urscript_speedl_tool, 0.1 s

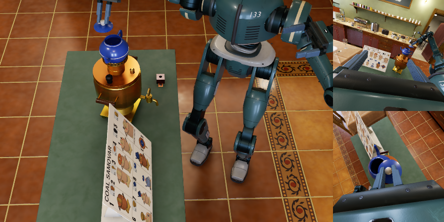R -240 989 1287, -15 83 -54, -97 0 26, 19. L 415 905 1062, -98 7 -18, -18 -3 98, 110. Base. Camera 1462, 0 76 65, 100 0 0

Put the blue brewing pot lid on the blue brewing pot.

speedl(in_tool([-0.002, -0.110, 0.030, 0.00, 0.00, 0.00]), a=5) # right
rq_move(255) # right
speedl(in_tool([0.000, 0.000, 0.000, 0.00, 0.00, 0.00]), a=5) # left
rq_move(0) # left
set_base([0.000, 0.000, 0.00])
